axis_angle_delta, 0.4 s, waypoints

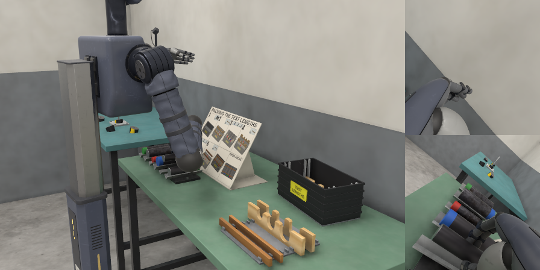R 342 91 90, 2 17 -99, 14 98 17, 24, tips 15 28 124, 23 67 126, 6 67 125, -10 41 57, -22 41 51. L 549 286 510, 68 -69 -24, -72 -70 -1, 96, tips 15 12 123, 21 -106 124, 4 -106 125, -13 -107 122, -28 -104 102. Base. Camera -541 -1343 637, 56 79 -26, 81 -58 -1

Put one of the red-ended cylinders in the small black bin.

right position: 0.6 -7.4 8.1; rotation: -0.13 0.04 -0.99 7.9; gripper: 0.9; thumb: 0.3 3.0 -1.1; index: -0.1 -1.7 -0.6; middle: 0.0 -1.5 -0.6; ring: 0.0 0.2 -0.1; little: 0.0 0.0 0.0
left position: -0.1 0.0 0.0
base: 0.0 0.0 0.0
